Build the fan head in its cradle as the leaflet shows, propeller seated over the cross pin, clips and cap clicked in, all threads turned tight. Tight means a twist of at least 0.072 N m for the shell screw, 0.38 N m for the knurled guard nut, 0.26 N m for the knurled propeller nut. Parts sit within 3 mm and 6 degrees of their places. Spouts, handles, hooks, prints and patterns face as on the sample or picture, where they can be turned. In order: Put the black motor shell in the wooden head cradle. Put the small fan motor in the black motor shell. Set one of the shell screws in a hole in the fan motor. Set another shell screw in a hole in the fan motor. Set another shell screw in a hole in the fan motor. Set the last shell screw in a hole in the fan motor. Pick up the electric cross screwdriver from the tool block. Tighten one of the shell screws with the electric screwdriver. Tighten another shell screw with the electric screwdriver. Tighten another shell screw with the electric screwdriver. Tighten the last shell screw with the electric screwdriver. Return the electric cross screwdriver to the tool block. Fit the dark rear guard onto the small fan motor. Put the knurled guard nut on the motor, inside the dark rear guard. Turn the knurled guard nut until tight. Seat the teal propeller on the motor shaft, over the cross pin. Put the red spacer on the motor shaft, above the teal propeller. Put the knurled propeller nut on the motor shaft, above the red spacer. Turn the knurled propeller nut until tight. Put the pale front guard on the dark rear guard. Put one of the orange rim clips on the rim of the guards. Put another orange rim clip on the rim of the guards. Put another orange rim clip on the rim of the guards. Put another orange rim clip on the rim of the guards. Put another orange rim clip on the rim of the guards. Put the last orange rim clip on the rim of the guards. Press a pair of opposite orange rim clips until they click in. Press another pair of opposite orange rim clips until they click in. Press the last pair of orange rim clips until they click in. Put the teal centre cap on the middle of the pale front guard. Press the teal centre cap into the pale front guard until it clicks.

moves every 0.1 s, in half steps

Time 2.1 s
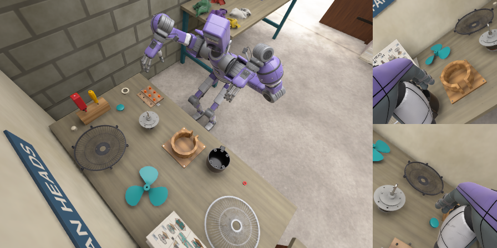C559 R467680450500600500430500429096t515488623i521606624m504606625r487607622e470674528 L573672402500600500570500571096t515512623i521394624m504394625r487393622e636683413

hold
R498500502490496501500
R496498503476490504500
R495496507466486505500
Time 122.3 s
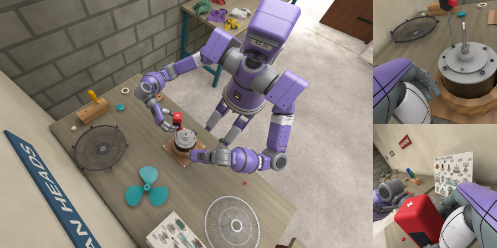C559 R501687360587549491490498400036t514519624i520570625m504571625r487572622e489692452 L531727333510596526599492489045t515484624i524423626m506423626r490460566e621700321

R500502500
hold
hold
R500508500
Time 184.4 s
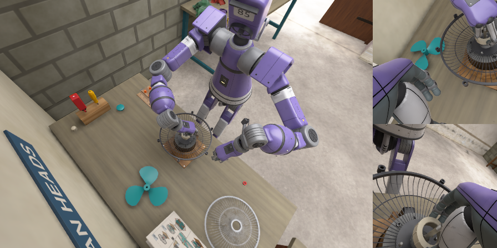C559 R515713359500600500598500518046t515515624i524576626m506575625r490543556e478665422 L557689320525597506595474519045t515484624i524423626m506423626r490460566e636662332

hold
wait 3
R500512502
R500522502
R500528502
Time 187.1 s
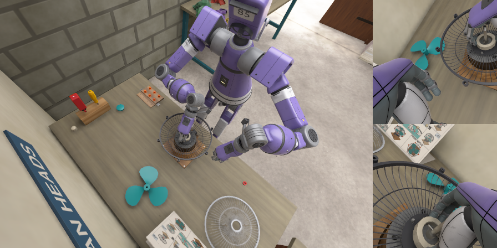C559 R515720359501600500453500412046t514516624i524576626m507576625r490543556e485689441 L557689320525597506595474519045t515484624i524423626m506423626r490460566e636662332

R502500502500576502500
hold
R502500502502508502500
hold
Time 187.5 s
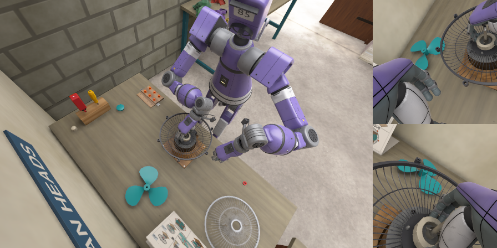C559 R515720360500600500420500439046t515516624i524576625m507576626r490543556e493693435 L556689320525597506595474519045t515484624i524423626m506423626r490460566e636662332

R502500502500500500500
hold
hold
Rt502521496i498488498m499489497
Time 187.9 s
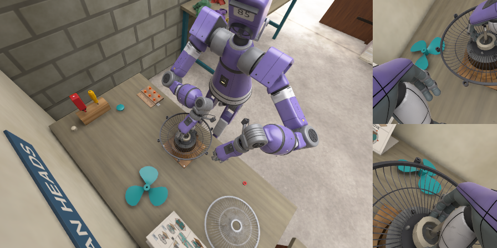C559 R515720360500600499420500439046t515516624i524576625m507576626r490543556e493693435 L556689320525597506595474519045t515484624i524423626m506423626r490460566e636662332

R502500502502502500500t501509499i499495499m500495499
Rt500499500i500501500m500501500
R500500502500492500500i500501500
R500500500500458500500t500498500i500501500m500501500e461484526
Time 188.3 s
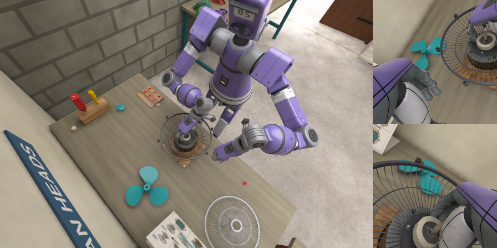C559 R515720360500600500423500436050t515514625i524579626m507578626r490543556e493693435 L557689320525597506595474519045t515484624i524423626m506423626r490460566e636662332

R500502500500420500500t500498500i500501500m500502500
R500500500500400500500t500496500i500504500m500505500
R500500500500396498500t500497500r500498505
R500500500500396498500i500503500r500499505e435444542
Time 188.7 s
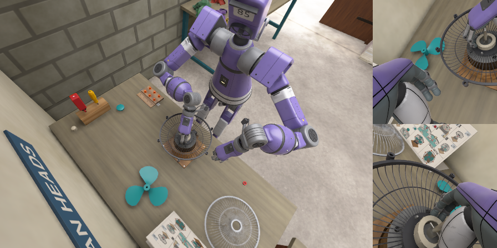C559 R515721360500600500472500404056t515511625i524582626m507582626r490542557e480686445 L556689320525597506595475519045t515484624i524423626m506423626r490460566e636662332

R498500498500394498500t499500500i499500500m499500500r500499505
R498498498500394498500t500501500i500499500r500499506
R498498498500396498500i500499500
R497498496500396498500
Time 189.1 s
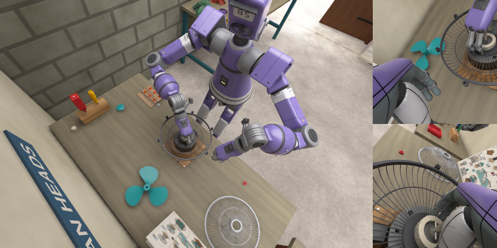C559 R515721360499600500544501410056t515511625i524582626m506583626r490540564e470674447 L557689320525597506595475519045t515484624i524423626m506423626r490460566e636662332

R499500496500396498500
R501500496500396500500r500500501
R502500498500396500500
R502498498500394500500
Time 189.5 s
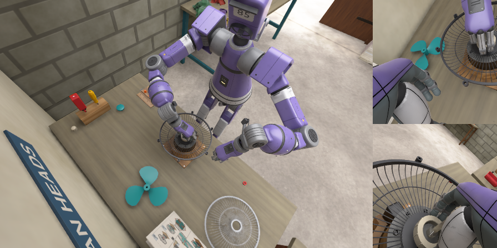C559 R515721359500600500593500462056t515511625i524582626m506583626r490540566e472669436 L557689320525597506595474519045t515484624i524423626m506423626r490460566e636662332

R502498500500394500500
R502498500500394500500
R502500500502402500500t500502500i500497500m500497500
R502498500502436500500t500505500i500495500m500494500
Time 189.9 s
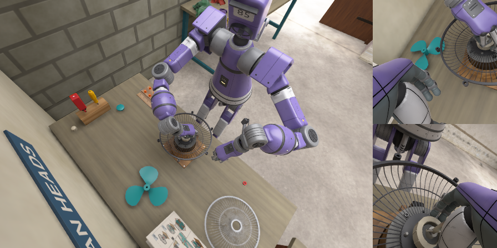C559 R515720359501600500592499540054t515512625i524581626m506581626r490540566e482666418 L557689320525597506595474519045t515484624i524423626m506423626r490460566e636662332

R500500500500476502500i500495500
Rt500504500i500495500m500494500
Rt500499500i500499500m500497500
Rt500508499i499495499m500496498r500500499
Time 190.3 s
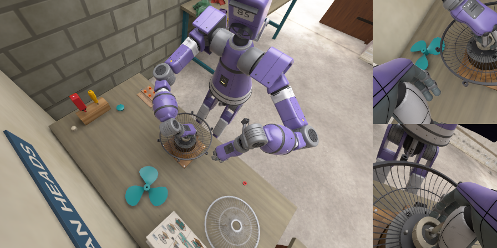C559 R515720359501600500590500544049t515513625i524578626m506577626r490540566e484665416 L557689320525597506595475519045t515484624i524423626m506423626r490460566e636662332

R500502500500504500500t501518497i499491498m500492497r500500497
R498502500500538500500t502526495i499488498m500488497
R498502500500578500500m500489497r500500497e455514563
R498502502500602500500t503525495i499487498m500487497r500500497
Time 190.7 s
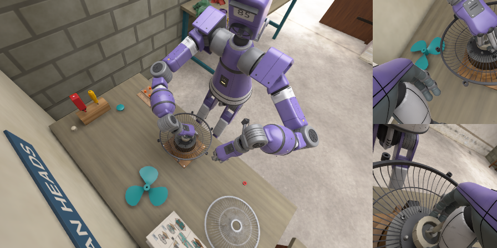C559 R515720359500600500599500511046t514516624i524577625m506576625r490540563e479667422 L557689320525597506595475519045t515484624i524423626m506423626r490460566e636662332

R498502502500606500500
R498502502500606500500r500500497
R498502502500606500500
R498502502500604498500r500501497
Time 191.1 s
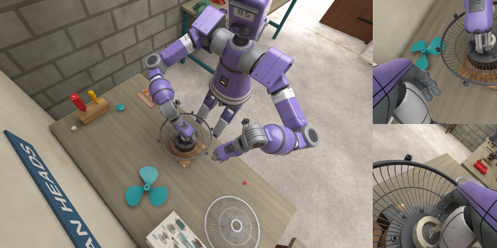C559 R515721359499600500581501441045t514516624i524577625m506576625r490540559e471670439 L557689320525597506595475519045t515484624i524423626m506423626r490460566e636662332

R499502504500602498500
R501502504500602500500
R501502504500606500500t505525495r500501498
R501502504500606500500
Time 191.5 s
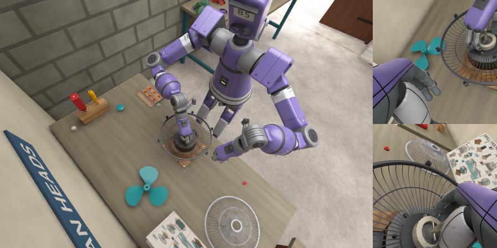C559 R515721359500600500521500402045t514516624i524577625m506576625r490542557e470674447 L557689320525597506595474519045t515484624i524423626m506423626r490460566e636662332

R503502504500606500500
R502502502500606502500i498486498r500501499
R502502502500608502500
R504502501500606500500e570546441
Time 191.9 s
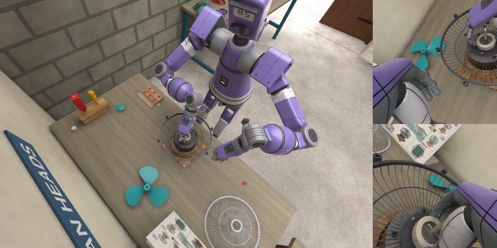C559 R514721360500600500458500409045t515516624i524577625m506576625r490543555e480686442 L556689320525597506595474519045t515484624i524423626m506423626r490460566e636662332

R504502501500602500500
R504500501500568502500
hold
R502500500502506502500
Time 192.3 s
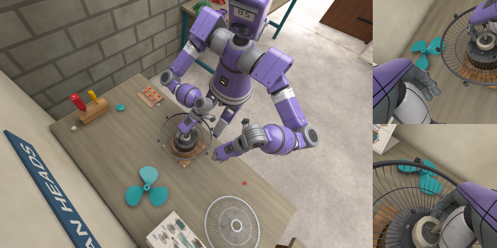C559 R515721360500600500421500439045t515516625i524577625m506576625r490543555e490691434 L557689320525597506595474519045t515484624i524423626m506423626r490460566e636662332

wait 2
Rt503520496i499489498m499490497
Rt501508499i499496499m500496499
Rt500499500i500501500m500501500
R502500500500494498500t500499500i500501500
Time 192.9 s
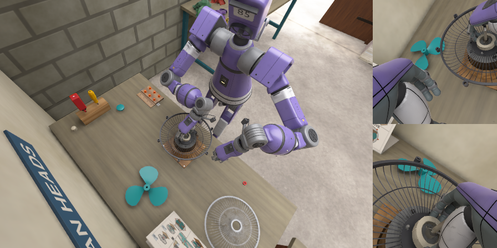C559 R515721360500600500420500439047t515516624i524578625m506577625r490543555e491691434 L556689320525597506595474519045t515484624i524423626m506423626r490460566e636662332

R502502500500458498500t500498500i500501500m500501500
R500502500500420500500t500498500i500502500m500502500e439470550
R500502500500398500500t500495500i500504500m501505500r500500501
R500500500500394500500t500497500i500504500m501505500r500499505
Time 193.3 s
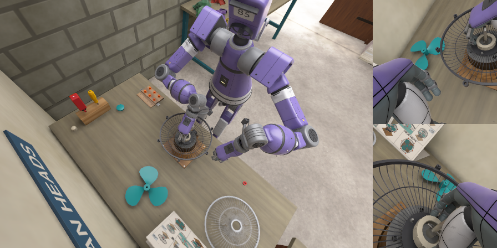C559 R515721360500600501447500415052t515513625i524581625m506579625r490543555e481686441 L557689320525597506595475519045t515484624i524423626m506423626r490460566e636662332

R500498498500392498500i500502500e438442546
R498498498500396498500i500499500m500501500r500499505
R496500499500396498500m500499500r500499505
R498500498500400498500r500499505
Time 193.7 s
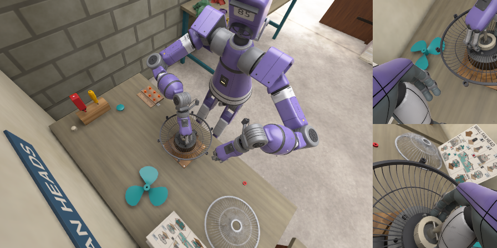C559 R515721360499600501528501404057t515511625i524582625m507583625r490541562e471674447 L557689320525597506595475519045t515484624i524423626m506423626r490460566e636662332

R498500498500400498500r500499504
R499498496500398498500t500501500
R501500496500398498500
R502498498500394500500
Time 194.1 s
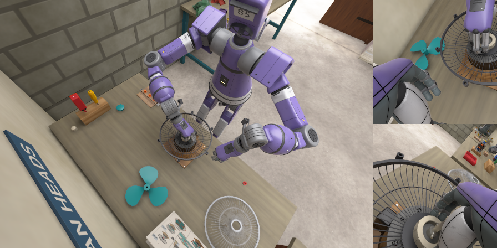C559 R515721359500600500584500445056t515511625i524582625m507582625r490540566e470668439 L557689320525597506595474519045t515484624i524423626m506423626r490460566e636662332

R502500500500394500500
R502498500500394500500
R504500499500394500500
R502498500500396500500t500501500i500498500m500498500
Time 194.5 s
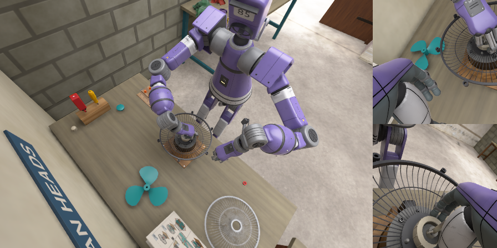C559 R515721359500600499599500516056t515511625i524582625m507582625r490540566e478666423 L557689320525597506595474519045t515484624i524423626m506423626r490460566e636662332

R502500500502426500500t500505500i500495500m500495500
R500498500m500495500
Rt500505500i500495500m500495500
R498500502500500502500t500499500i499500500m500495500
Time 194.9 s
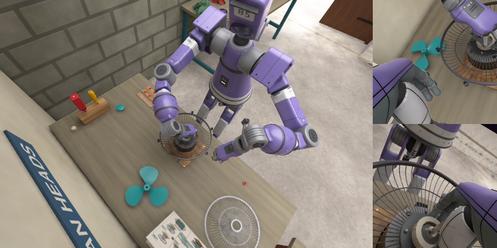C559 R515720359501600500588499547049t515514625i524579625m507578626r490540566e484664415 L557689320525597506595474519045t515484624i524423626m506423626r490460566e636662332

R500502500t500506499i499496499m500497499
Rt501516498i499492499m499493498r500500497
R498502500500532502500t502526495i499488498m499489497e476502526
R498502500500572502500r500500497
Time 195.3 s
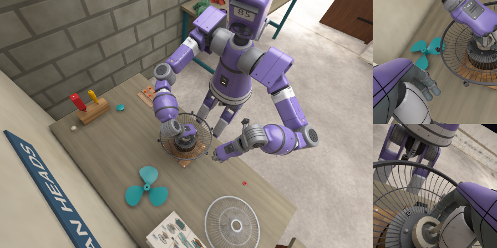C559 R515721359500600500592500540046t515515624i523577625m506576625r490540564e483664416 L557689320525597506595475519045t515484624i524423626m506423626r490460566e636662332

R496502501498598500500t502526495i499487498m500488497r500500497
R496502501498608500500t503525495i499486498e445518593
R498502502500608500500r500500497
R498502502500608498500m500487497r500501497
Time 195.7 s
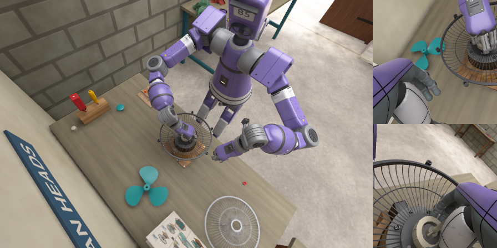C559 R515721359499600501595501470046t514516624i524577625m506576625r490540560e472667433 L557689320525597506595475519045t515484624i524423626m506423626r490460566e636662332

R498502502498604498500
R499502504498604500500t505525495r500501497e487524565
R501502504500602500500
R501502504500602500500
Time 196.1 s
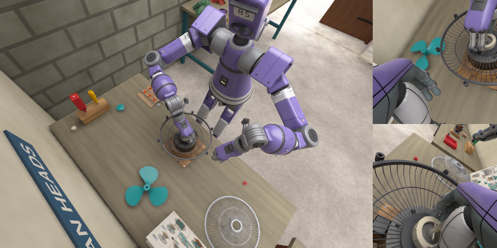C559 R515721359500600500553500415046t513516624i524577625m507576625r490542557e469671446 L557689320525597506595475519045t515484624i524423626m506423626r490460566e636662332

R501502504500604500500r500501499e527556516
R503502504500606500500
R502502502500608500500
R502502502500606500500
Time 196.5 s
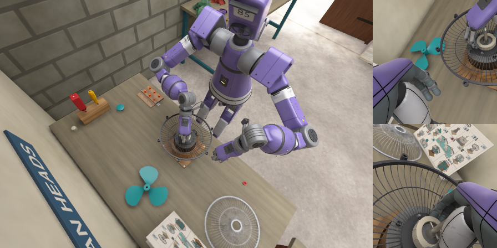C559 R515721360500600500483500401046t514516624i524577625m507576625r490542556e476682446 L556689320525597506595474519045t515484624i524423626m506423626r490460566e636662332

R502502502500608500500e562540440
R504502501500606502500
R504500501500584502500
hold
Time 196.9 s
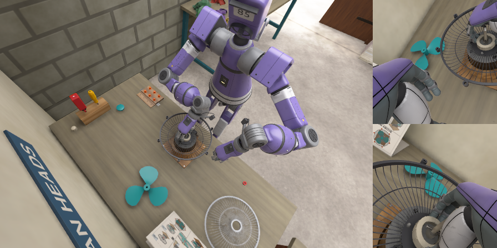C559 R515721360501600499424500435046t514516624i524577625m507576625r490543556e489690435 L557689320525597506595474519045t515484624i524423626m506423626r490460566e636662332

R502500502502512500500
Rt506525494m499487496r500501500
hold
R504500499500500502500t504524495i498487498m499488497
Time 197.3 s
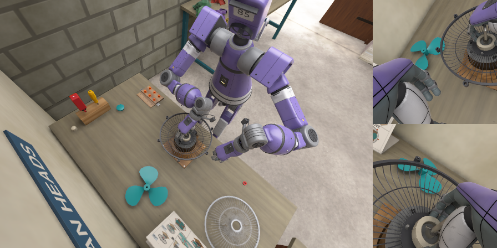C559 R515721360501600500420500439046t516516624i524578625m506576625r490543556e490690434 L556689320525597506595474519045t515484624i524423626m506423626r490460566e636662332

Rt501511499i499493500m500494499
R504500499500502500500t499500500i501500500m501500500r500499500
Rt499499500i501501500m501501500
Rt500498500i500501500m500501500e496496499
